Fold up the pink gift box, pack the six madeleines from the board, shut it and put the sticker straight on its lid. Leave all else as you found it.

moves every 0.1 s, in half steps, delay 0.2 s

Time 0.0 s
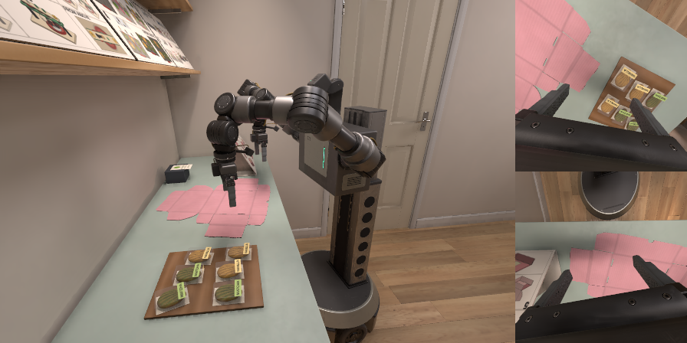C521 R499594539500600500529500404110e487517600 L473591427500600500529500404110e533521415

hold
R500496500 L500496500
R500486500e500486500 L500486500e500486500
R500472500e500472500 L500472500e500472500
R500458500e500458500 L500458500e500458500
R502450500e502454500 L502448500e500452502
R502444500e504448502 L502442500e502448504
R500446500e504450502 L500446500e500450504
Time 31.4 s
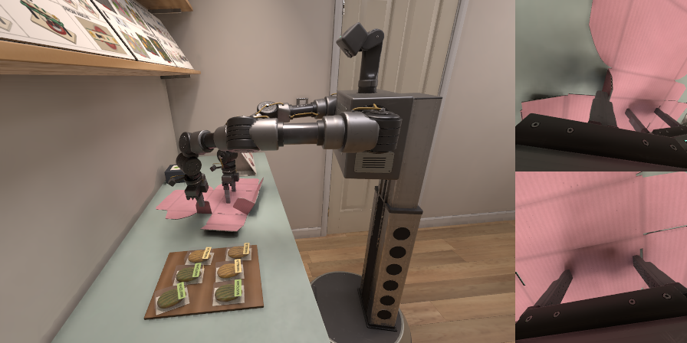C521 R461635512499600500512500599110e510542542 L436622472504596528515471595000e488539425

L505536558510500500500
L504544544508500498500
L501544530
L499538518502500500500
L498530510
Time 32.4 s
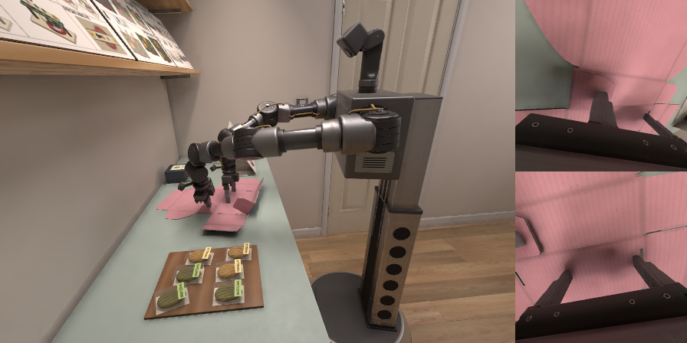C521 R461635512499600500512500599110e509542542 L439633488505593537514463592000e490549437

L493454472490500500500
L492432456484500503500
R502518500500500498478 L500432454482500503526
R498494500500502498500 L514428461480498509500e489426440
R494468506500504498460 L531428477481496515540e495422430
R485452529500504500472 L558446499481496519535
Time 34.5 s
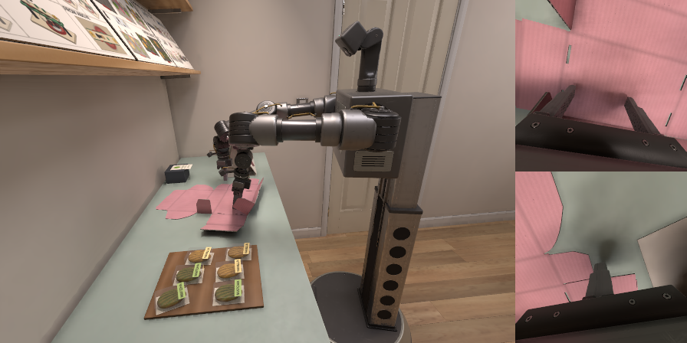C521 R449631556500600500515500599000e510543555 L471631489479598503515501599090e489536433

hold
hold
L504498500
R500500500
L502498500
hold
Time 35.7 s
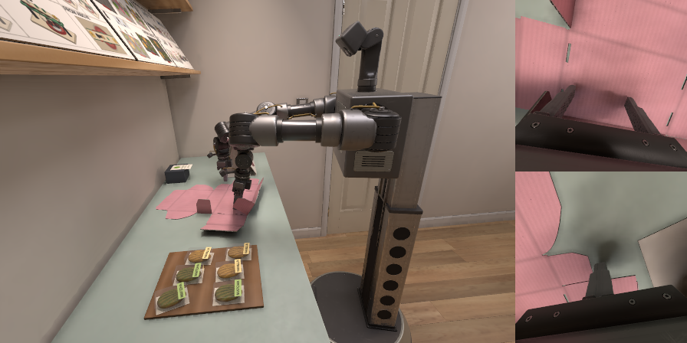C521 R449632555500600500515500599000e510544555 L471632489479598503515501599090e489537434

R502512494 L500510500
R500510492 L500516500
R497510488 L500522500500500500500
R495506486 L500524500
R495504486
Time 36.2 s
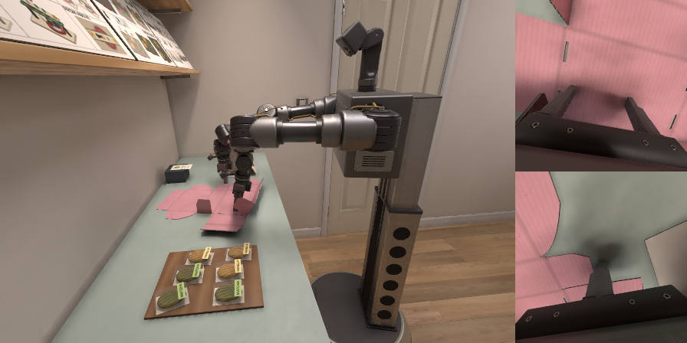C521 R450635554500600500516500599000e510546553 L471634489479598503515500599089e489539434

hold
R496502490
R496494490
R496484490
R493474488496498500500
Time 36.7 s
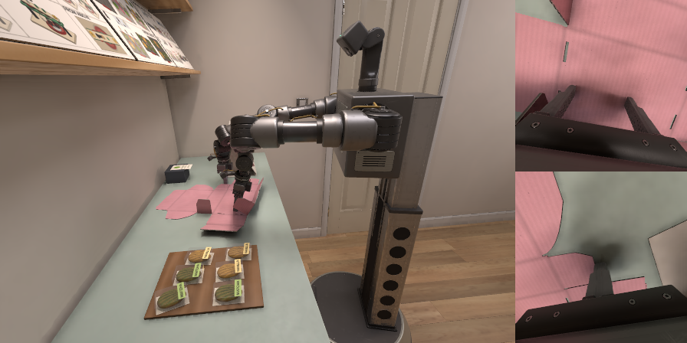C521 R450635553500600500516500599000e510547551 L471634489479598503515500599089e489539433

R493468484492498500500
R493468480488500501500
R493468476484500501500
R493472472480500501500
R493476468474498503500
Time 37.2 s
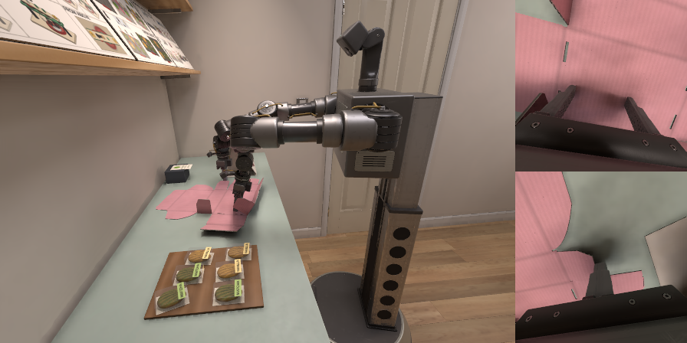C521 R449629552499600498516502599000e510542554 L471634489479598503515500599089e489539433

R492480464474498503500
R490486458476500503500
R490494452480500501500
R490500448482500501500
R488500448484500501500
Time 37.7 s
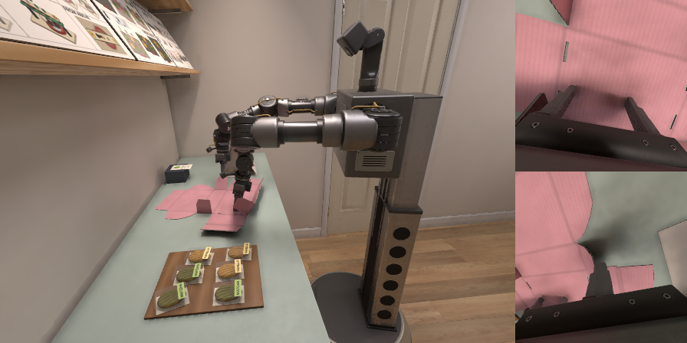C521 R448621546496598480516520597000e511537563 L471634489478598503515500599089e489539433

R488502444486500503500
R487510436488500503500
R487518434490500502500
R487530440490500500500
R488542450490500500500
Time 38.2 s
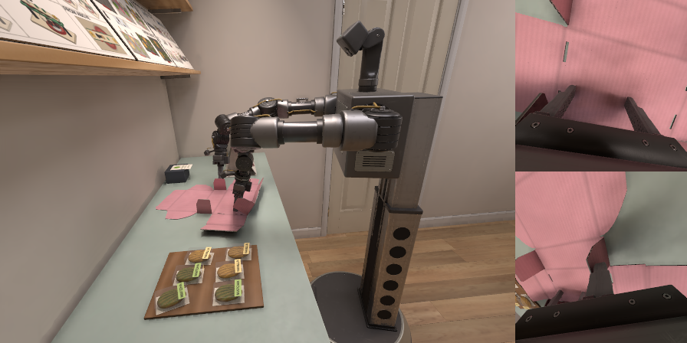C521 R446622532495595468515532593000e511539560 L471634489479598503515500599089e489539433

R490546464
R493544476
R495534488
R496524496
R496514498
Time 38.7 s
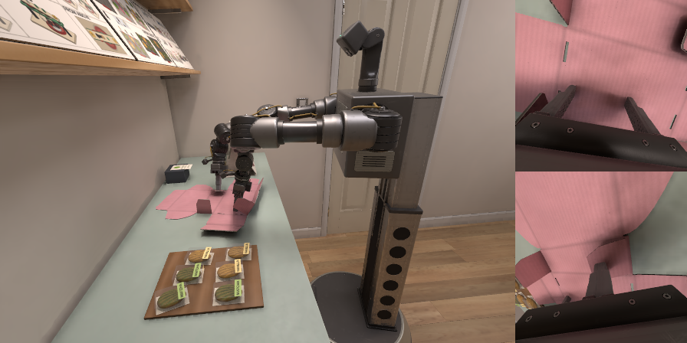C521 R444630520494593463515538591000e510547551 L471634489479598503515500599089e489539434

hold
hold
R499480514504500498500
R501452530508500498500
R506432548514500499500
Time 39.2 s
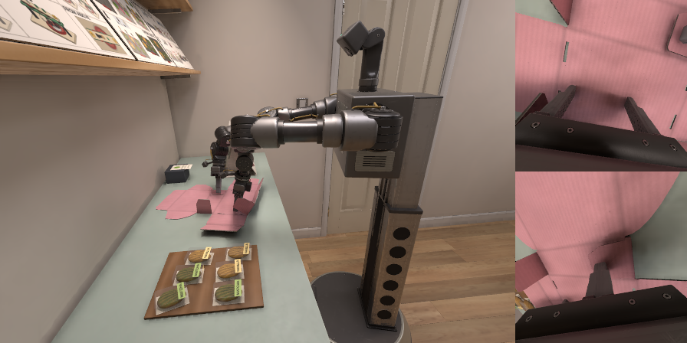C521 R444632520494593463515538591000e510549549 L471634489478598503515500599089e489539434

R514438551516498499500
R524444547518490507500
R534450537519484517500
R550454534517478523500
R566458535517478523500
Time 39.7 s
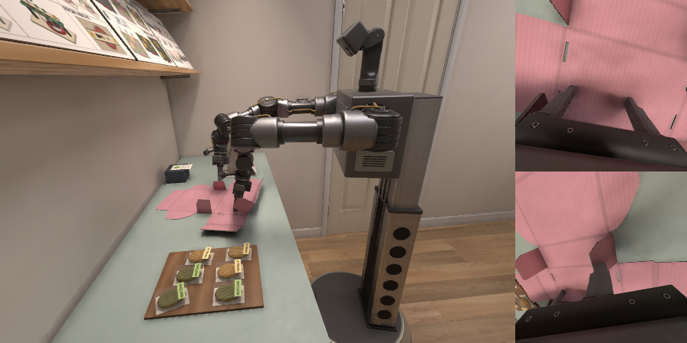C521 R448619529494596474512527595000e511536561 L471634489479598503515500599089e489539434

R576474535517474519500
R581488532519472517500
R588500534519470515500e541474568
R596502538519470515500
R600504540519470515500
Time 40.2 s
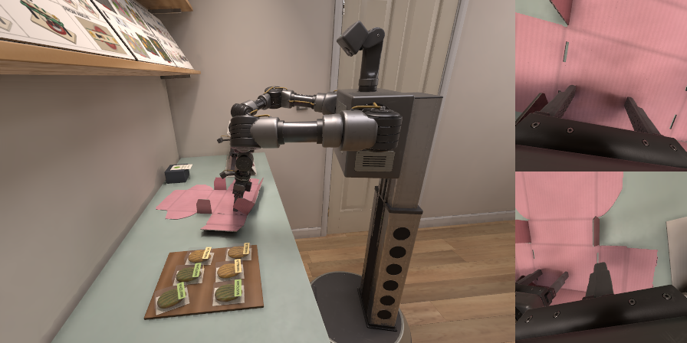C521 R464610537479597486489512599000e521526588 L471634489479598503515500599089e489539434

R600502538521470515500
R593510528521472515500
R583522512521474515500
R572544493519476515500
R563562475519480515500e456532446
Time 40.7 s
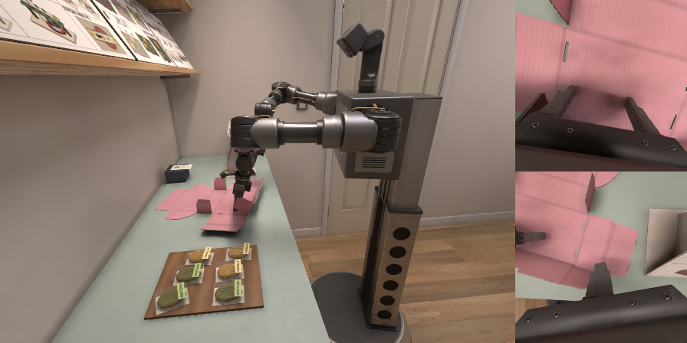C521 R488609546466594496464492593000e531521602 L471634489479598503515500599089e489539433

R561574467519482517500e434544409
R556572464519484517500e425544375
R537548474513488511500e446530398
Re474510445
hold
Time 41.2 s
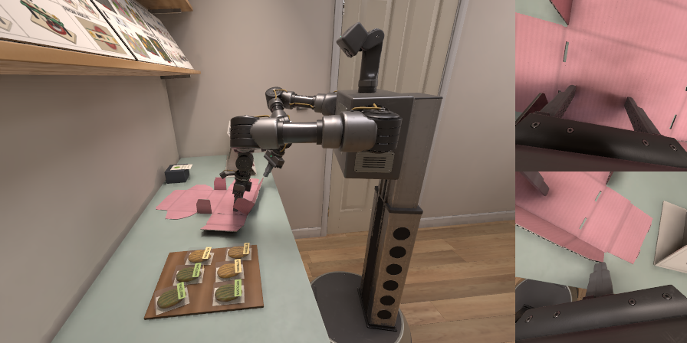C521 R506623541453588504452471583000e520529587 L471634489479598503515500599089e489539433

R496502502
hold
R496502500500500500500
R496504500
R490512498
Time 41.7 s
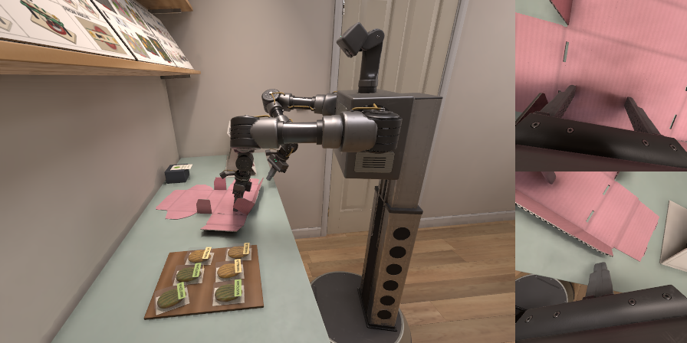C521 R508626539451587505451468581000e517530580 L471634489479598503515500599089e489539433

R482520495
R476524495
R474526493
R474526493498498500500
R474524493
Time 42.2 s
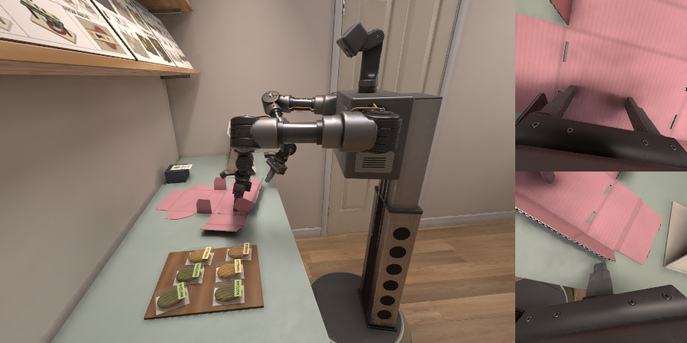C521 R505628538450587505451467581000e517534581 L471634489479598503515500599089e489539433

R470510501496500500500
R462490506492500502500
R448474504484500503500
R438466497476500503500
R437466485472500503500e541496568
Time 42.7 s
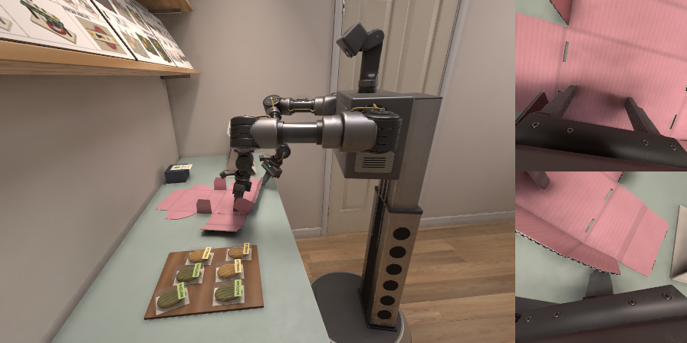C521 R499631538450586503451469581000e520538587 L471634489479598503515500599089e489539434

R445472472472500505500
R454478456472498505500
R464486444474498503500
R477496433482498497500
R491504428489496488500
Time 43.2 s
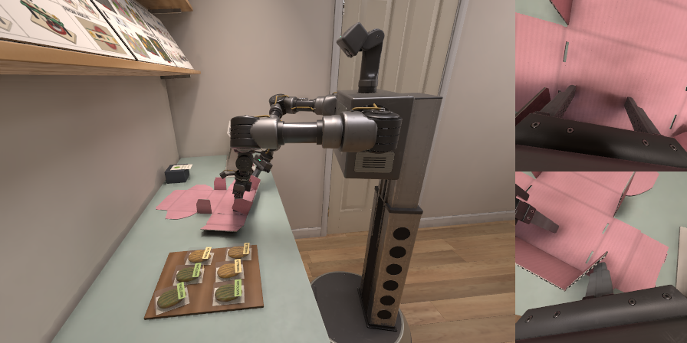C521 R486624533447583485451485586000e528538600 L471634489479598503515500599089e489539433

R505512434495494484500
R514516447497494484500
R516518465497496488500
R513516477498498492500
R509512488498498494500
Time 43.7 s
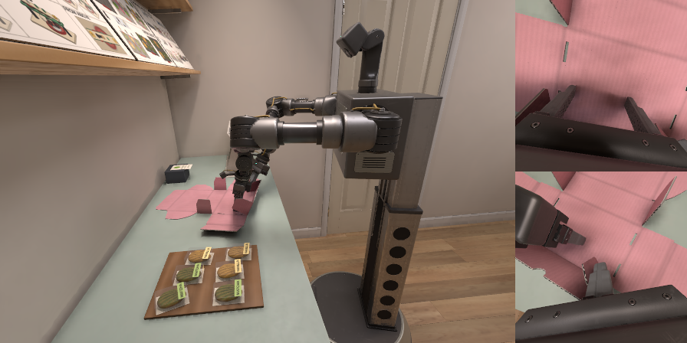C521 R485625517455586475448497585000e522540592 L471634489479598503515500599089e489539434

R506508492500498496500
R502506496
hold
hold
hold
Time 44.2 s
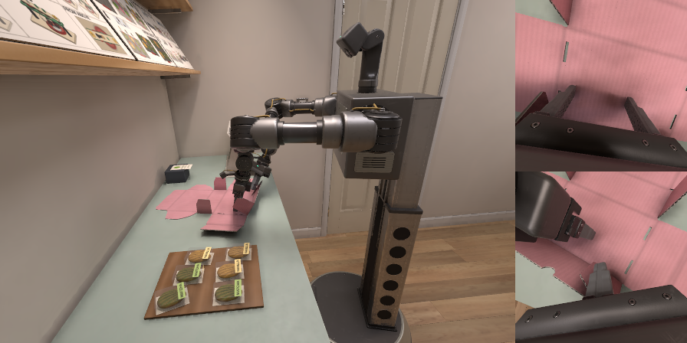C521 R488627514459587474446500584000e521542589 L471634489479598503515500599089e489539433

hold
hold
R494504502e498494500
R492504502
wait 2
R485486533505496512500
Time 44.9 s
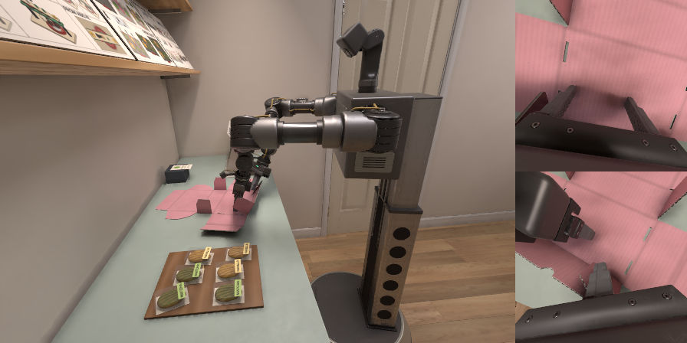C521 R487627514459587474446500584000e521541589 L471634489479598503515500599089e489539433

R473470565511492522514
R472468587517486523506
R476480585519482515514
R477492563520478499500
R476500539519476483516
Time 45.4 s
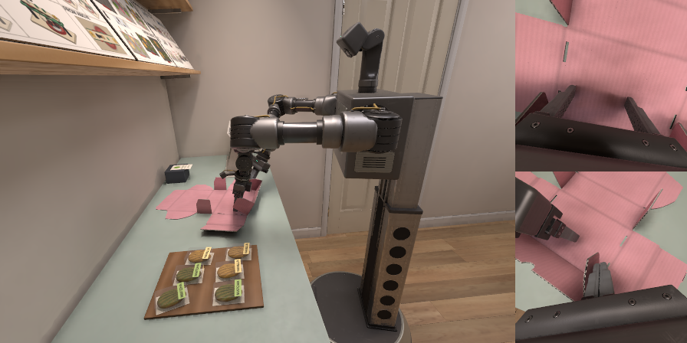C521 R484622526450584478441486580007e525538597 L471634489479598503515500599089e489539433

R471502527519474475500
R469502529519474473512
R465502532519474473500
R463502534519474471512
R459504530519472471500
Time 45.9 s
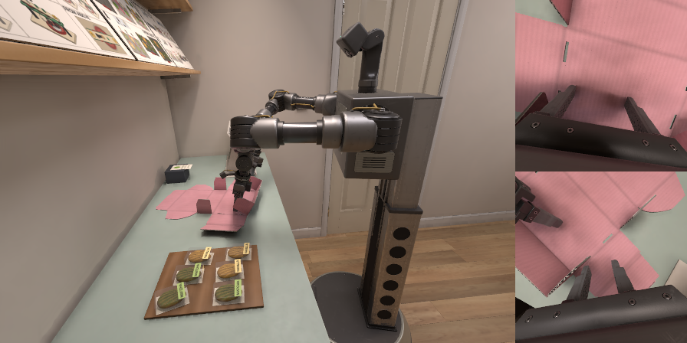C521 R478621536467593483424485563037e527532598 L471634489479598503515500599089e489539434

R453506526519472473524e463476426
R437510519517470479500
R421514513515466485533
R410520508513464487500
R406522502511464487520
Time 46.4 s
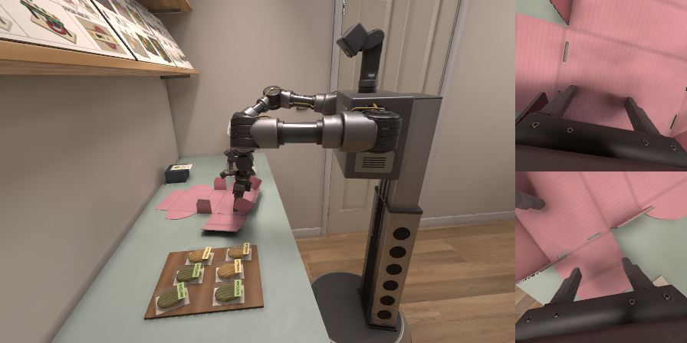C521 R466622542491599492409495540081e518526582 L471634489479598503515500599089e489539433

R419518489510472492500
R439514473508478496500
R462512458506488498500
R480512449
R490508462
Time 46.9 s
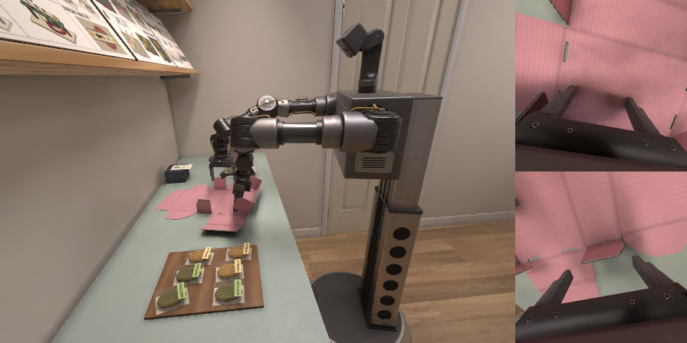C521 R448625540500600499401501516108e510536550 L471634489479598503515500599089e489539434

R495506484
hold
hold
hold
R508506502
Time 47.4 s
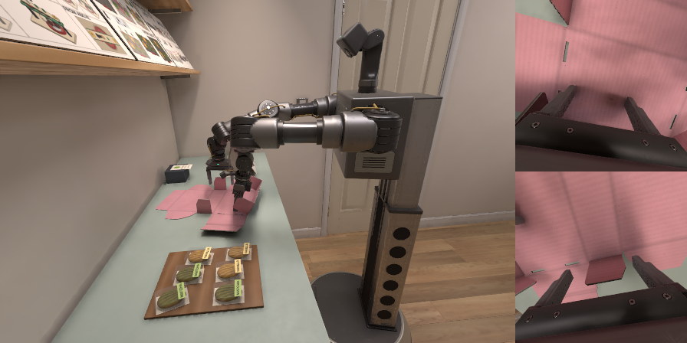C521 R447626533500600500401500515108e510540539 L471634489479598503515500599089e489539434

R518502499e497480534
R524492497e500472544
R524482495e500466544
R524478495e500464546
R530476495e504464544
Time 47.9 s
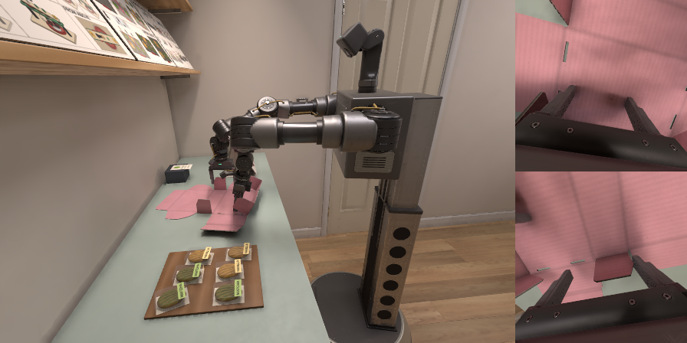C521 R451625533500600500401500515108e509537544 L471634489479598503515500599089e489539433

R538476494e506466548
R544476494
R548482494498500490500
R550486492497500484500 L498524498
R552494492497500480500
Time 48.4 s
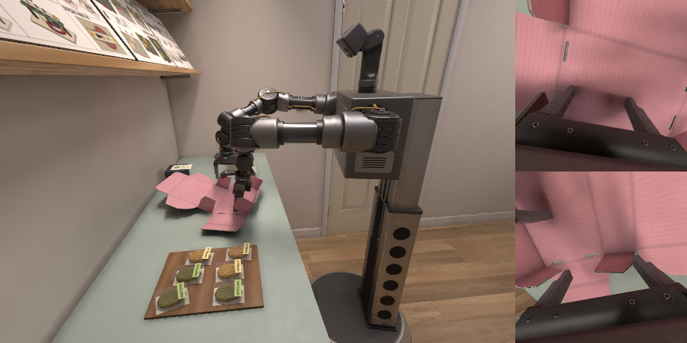C521 R458618532498600500401498515109e511528557 L472634490479598504516500599089e489539433

R552500492497500478500
R552506494497500478500
R550514494497500476500
R544518496497500476500
R536522496497500478500
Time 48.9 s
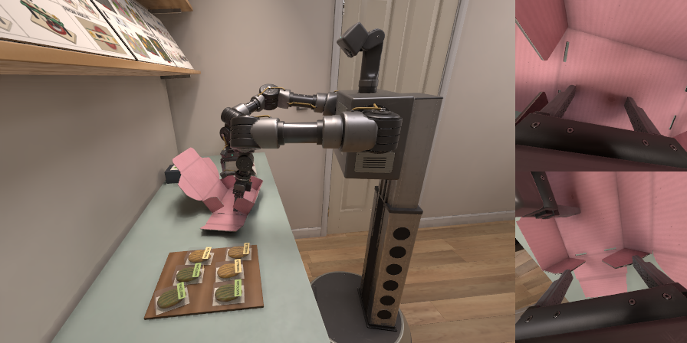C521 R469614530509600498402509515108e512523561 L472634490479598504516500599089e489539433

R528528499500500494500
R518532499502500510489
R506528502500500510500
R492522502498500500474
R484520503498500496500
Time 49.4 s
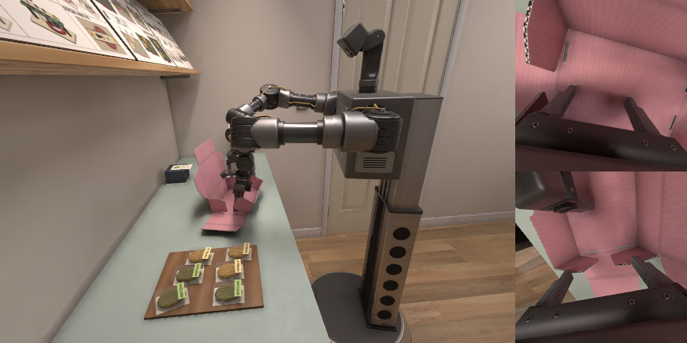C521 R476615529508600499401508515104e513523565 L472634490478598504516500599089e489539434

R482518503500500500485
R478520503502500508500
R480520503503500514486
R486524503500500510500
R494522502500500504487
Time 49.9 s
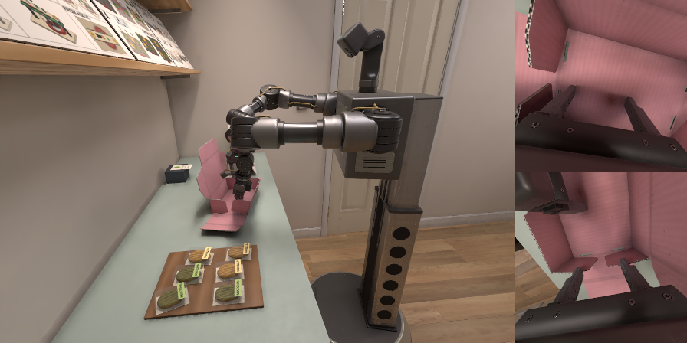C521 R473617529503600500401503515061e513524566 L472634490479598504516500599089e489539433

R496524502
R496522502500500498492
R494524502
R496524502
hold
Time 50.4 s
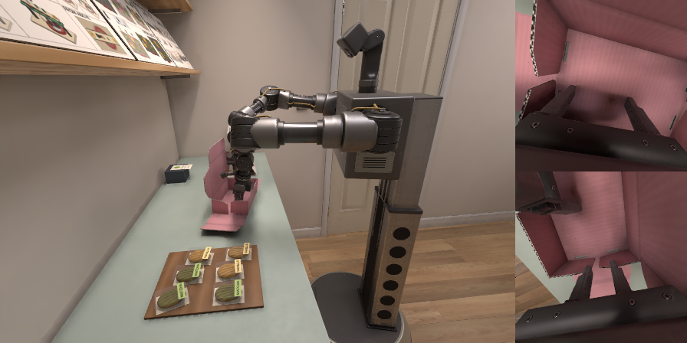C521 R472619529498600500401498515032e513525568 L472634490479598504516500599089e489539433

hold
L502482498500498498481
L506440498500500498461
L504402498
R496524502500502498500 L504396490500500498460e503416478
R494524502500502508500 L494412462504500494465e499434440
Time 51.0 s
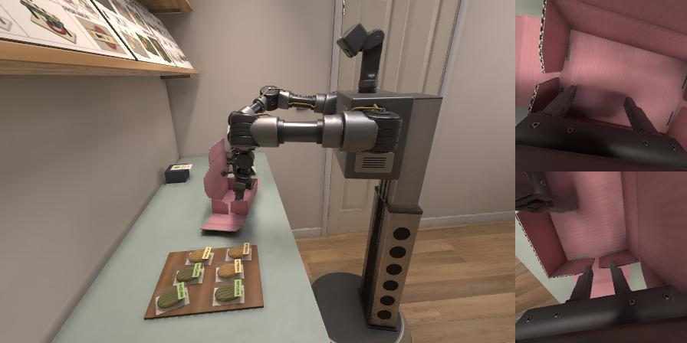C521 R472619529498600500401498515031e513525568 L472629489479598504516500599079e489536432

R492524502503502518500 L483436431510502492463e497454396
R490524502505502526500 L474462403516502489500
R490524500505504526500 L469478391518500489479
R492522500503502516500 L467492385515500487500
R496522502 L467502389513500487500
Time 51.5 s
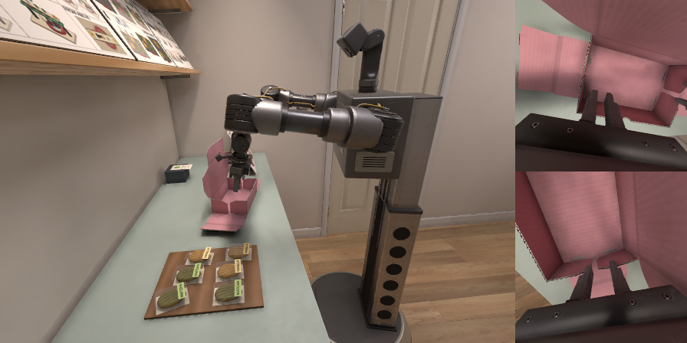C521 R471619530487599502402486516030e514525571 L471609478483598510517493598013e489522414

L465518389507502488500
L463532391501502488500
L463542393497502486500e519514441
L463546393497502486500
L464548399497502488500
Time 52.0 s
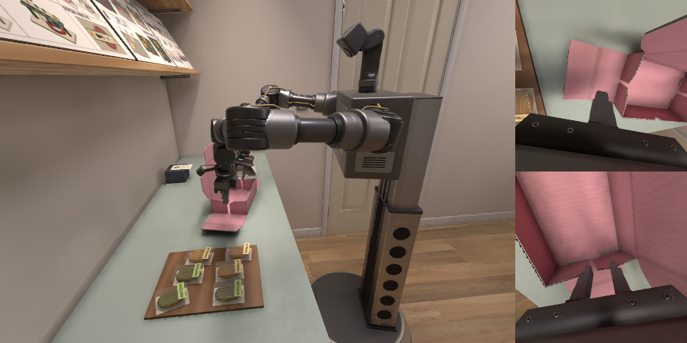C521 R470619529478597504404478516031e515524572 L464611450492598519517483597000e494526384

L468554407497502488500
L478568447
L489574488
L497554512
hold
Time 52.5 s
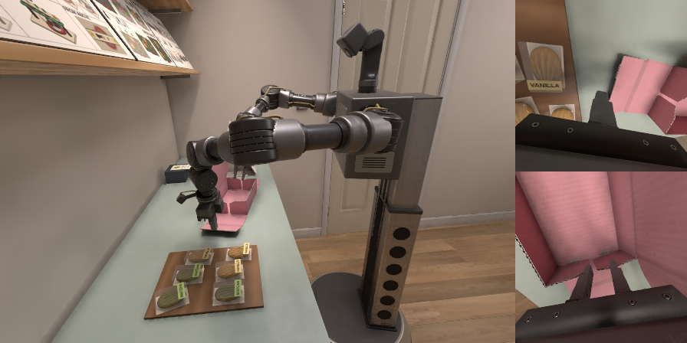C521 R470619529478597504404478516031e515524572 L456623427503598518517482597000e496532376

hold
hold
hold
hold
L496504502500500498500
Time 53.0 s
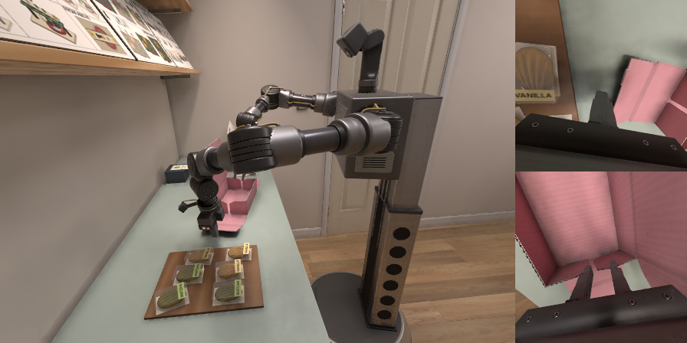C521 R470619529478597504404478516031e515524572 L456629428502598517517483597000e495536378

L494504502
L492506502
hold
hold
hold
L499504524
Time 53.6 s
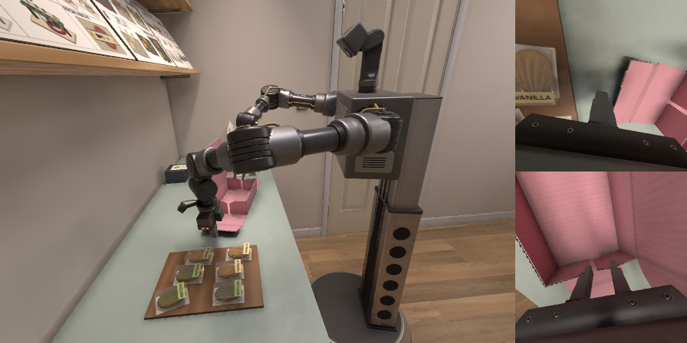C521 R470619529478597504404478516031e515524572 L456630428503598517517482597000e495536379

L502500544
L505480558506500498500
L504456552514500497500
L504454550522500497500
L504472542526500497500
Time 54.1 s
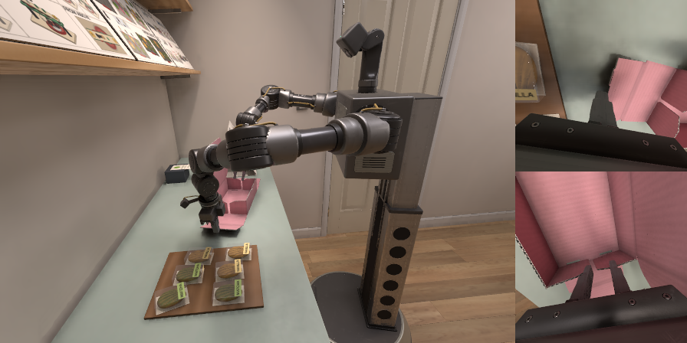C521 R470619529478597504404478516031e515524572 L457627435503598519516481597000e494536382

L500494536524500499500
L493504532524498505500
L487508531522496507500
L485510529522494509514
L479526527521490515508
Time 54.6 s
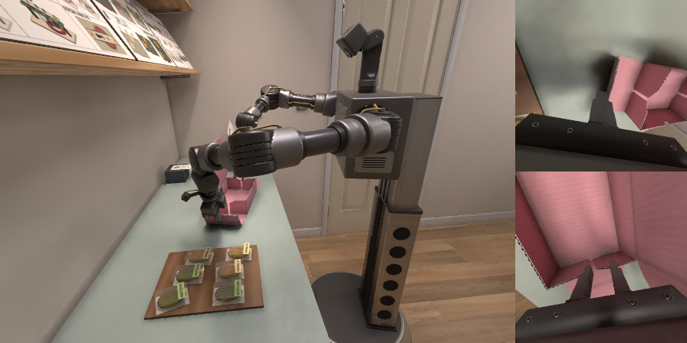C521 R470619529478597504404478516031e515524572 L457622444502593538516462591000e496537377

L473540523519486523522e519544469
L471532517513484527500
L470508511507484528528
L476484509505486526500
L483468513505486524524
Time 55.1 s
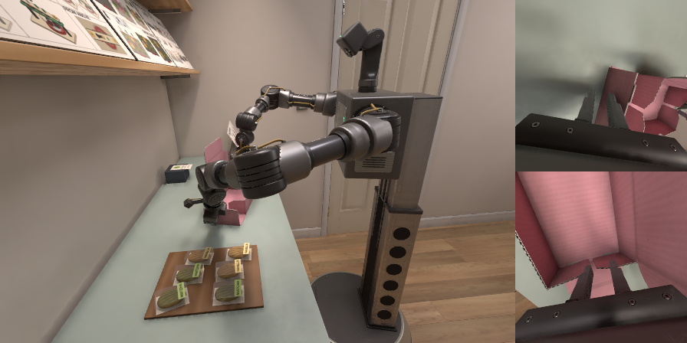C521 R470619529478597504404478516031e515524572 L452628449483585550515452586028e499546370

L491462522507488522500
L500462536507490518515
L504468552509490514500
L507474566511492512500
L511484578
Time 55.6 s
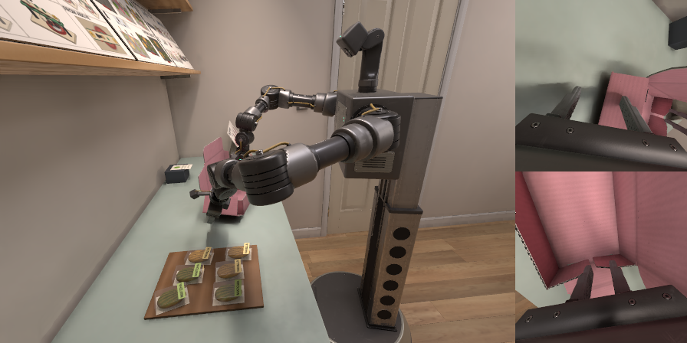C521 R470619529478597504404478516031e515524572 L450620454463578552515450585070e502547365

L512492582502498502490e468498555
L511498578492500502500
L507508566484500503478
L504516552474500503500
L502520538468500503494
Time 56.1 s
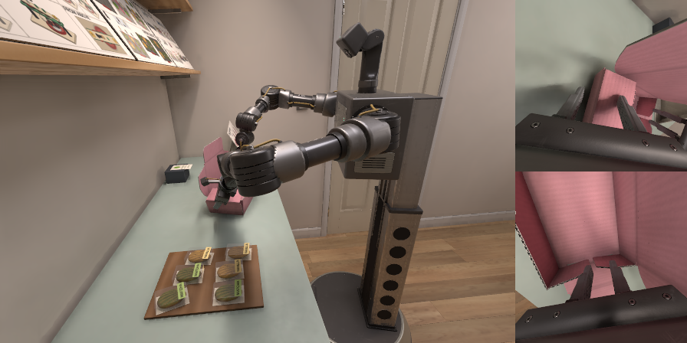C521 R470619529478597504404478516030e515525572 L453616472458575551515450585054e497547375

L497524522464500506500
L494530508462500506491
L494536494462500506500
L495536488464500506490
L497534482466498505488
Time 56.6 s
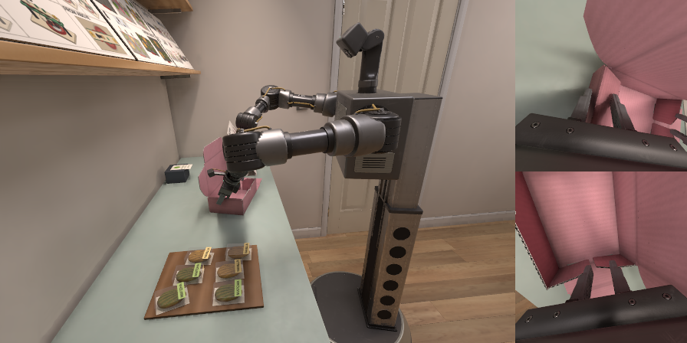C521 R470619529478597504404478516030e515525572 L454621478454584530517475595034e489542397

L499528482472500503489
L501528480478500501500
R502520502500502496500 L503526478484500501500
L501520480
R500522502 L499514486494498498500
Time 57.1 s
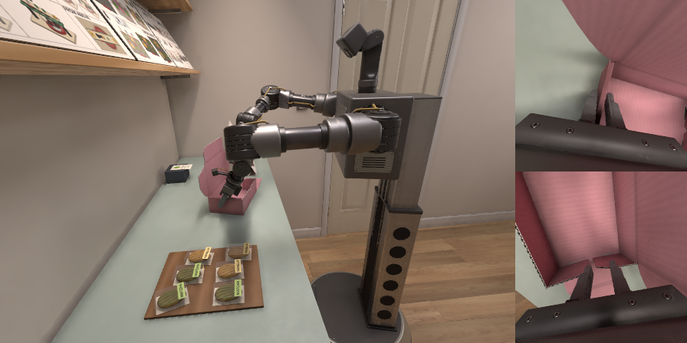C521 R470619530478597504404477516030e515525572 L454626476450586512518497598015e487541411

hold
hold
L496508492498500498500
hold
hold
